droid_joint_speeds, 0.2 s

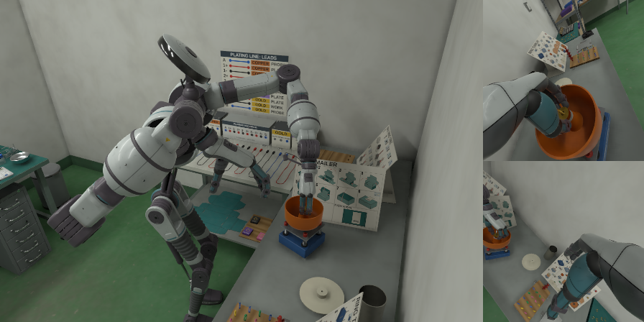R joints 123 111 -63 123 100 -92 14, 349 -578 574, 1 0 -100, 100 0 1, 119, tips 21 -14 152, 30 130 154, 6 130 155. L joints 117 19 -116 105 98 -29 -5, 572 -177 204, 0 0 -100, -8 100 0, 27, tips 21 -32 153, 33 -80 154, 9 -80 154. Torso joints 524. Base. Camera 460 -1360 1127, -11 86 -51, 99 11 -3

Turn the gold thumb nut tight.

[-0.01, -0.03, 0.01, 0.01, -0.01, -0.01, 0.03, 0.00, 0.000, 0.000, 0.000, 0.000, 0.000, 0.000, 0.000, 0.000, 0.000, 0.11, 0.00, -0.12, 0.21, -1.21, 0.02, 1.83, 0.77, 0.000, 0.000, 0.000, 0.001, -0.005, -0.001, 0.000, -0.005, 0.001, -0.001, 0.000, 0.000, 0.00]
